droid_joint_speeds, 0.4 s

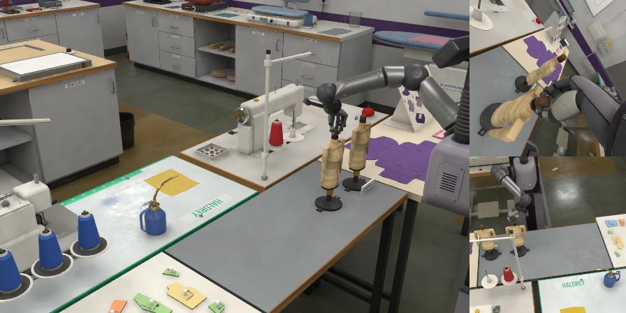R joints 131 9 42 75 116 98 -45, 535 -121 1077, 0 0 -100, -7 -100 0, 17, tips 11 23 104, 21 53 105, 5 54 105, -8 34 49. Torso joints 778. Base. Camera -314 1421 1795, 59 -68 -43, -75 -66 0

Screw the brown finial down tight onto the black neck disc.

[-0.07, -0.04, 0.00, -0.16, 0.08, 0.11, 0.13, 0.74, -0.010, -0.066, 0.023, 0.005, 0.035, 0.010, 0.001, 0.036, 0.014, 0.000, -0.002, 0.005, 0.000, 0.000, 0.000, 0.000]
